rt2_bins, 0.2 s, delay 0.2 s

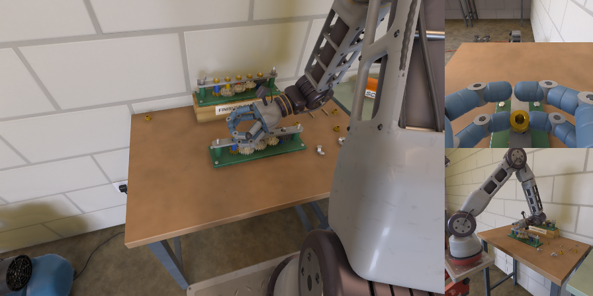R 707 39 93, 1 92 -40, 100 0 2, 1, tips 18 -13 127, 18 4 125, -18 15 130, -18 -15 131. Base. Head -15 48. Camera 300 169 497, 65 -18 -74, -26 -97 0

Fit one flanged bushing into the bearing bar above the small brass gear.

0 128 128 126 128 128 128 252 128 128 128 128 128 128 128 128 128 128 128 128 128 128 128 128 128
